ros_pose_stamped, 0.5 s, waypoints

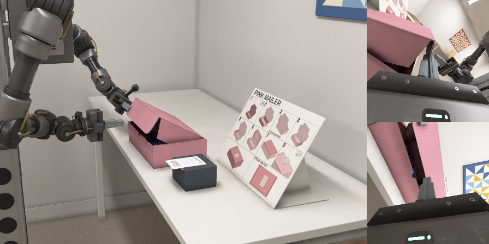R 302 -12 915, 99 15 -3, 3 0 100, 0. L 373 129 924, 3 -100 0, -82 -2 58, 2. Base. Camera -32 -1623 1412, 33 90 -29, 94 -34 1
right_pose: {position: {x: 0.3019, y: -0.0118, z: 0.9154}, orientation: {x: 0.468, y: 0.546, z: 0.528, w: 0.453}}
right_gripper: {position: 0.0000}
left_pose: {position: {x: 0.3729, y: 0.1289, z: 0.9245}, orientation: {x: 0.633, y: -0.317, z: 0.335, w: 0.622}}
left_gripper: {position: 0.0019}
base: {forward: 0.0000, left: 0.0000, turn_left: 0.000}

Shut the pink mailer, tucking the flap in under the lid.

right_pose: {position: {x: 0.3018, y: -0.0118, z: 0.9155}, orientation: {x: 0.468, y: 0.546, z: 0.528, w: 0.453}}
left_pose: {position: {x: 0.3733, y: 0.1290, z: 0.9228}, orientation: {x: 0.628, y: -0.328, z: 0.345, w: 0.616}}
left_gripper: {position: 0.0029}
